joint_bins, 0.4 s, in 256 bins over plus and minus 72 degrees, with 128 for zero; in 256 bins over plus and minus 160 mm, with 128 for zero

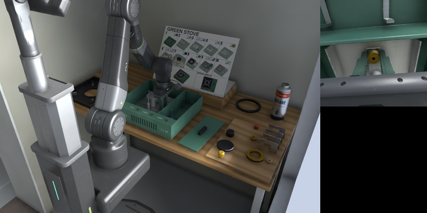R joints -7 32 107 0 41 98, 451 -19 36, 0 0 -100, -100 2 0, 23. Torso joints 374. Base. Camera -581 -654 829, 71 45 -55, 53 -85 -1

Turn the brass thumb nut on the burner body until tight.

128 128 128 128 128 199 78 128 128 128 128
